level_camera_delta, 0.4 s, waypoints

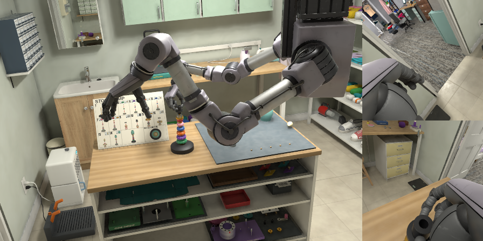R -63 658 1625, 28 93 -25, -73 4 -68, 13, tips 15 26 109, 22 64 110, 5 43 74, -11 40 66, -27 37 60. L -183 366 892, 0 100 0, 98 0 -18, 96, tips 15 12 123, 26 -105 124, 5 -106 125, -16 -106 122, -40 -102 103. Base. Camera 901, -3 41 91, 100 8 0

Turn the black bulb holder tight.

R500501500501524499487t502512495i499487493m500500497r500500497l500500498 L500500500500500500500 B500500500
